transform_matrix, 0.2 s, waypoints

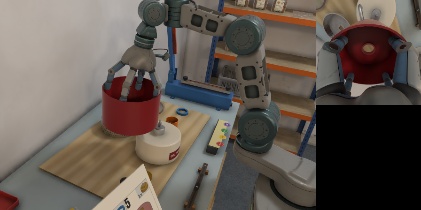R 620 -4 262, 14 15 -98, -13 98 13, 147, tips 0 -85 158, 83 0 159, 0 81 159, -81 0 159. Base. Camera 272 756 695, 28 -83 -49, -93 -36 9
matrix: -0.982 -0.128 0.137 0.620 -0.107 0.983 0.149 -0.004 -0.153 0.132 -0.979 0.262; gripper: 0.147; thumb: 0.000 -0.085 0.158; index: 0.083 0.000 0.159; middle: 0.000 0.081 0.159; ring: -0.081 0.000 0.159
base: 0.000 0.000 0.000

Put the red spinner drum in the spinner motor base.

matrix: -0.951 -0.289 0.107 0.584 -0.268 0.948 0.171 -0.032 -0.151 0.134 -0.979 0.274; gripper: 0.160; thumb: 0.000 -0.096 0.154; index: 0.101 0.000 0.152; middle: 0.000 0.111 0.147; ring: -0.111 0.000 0.147
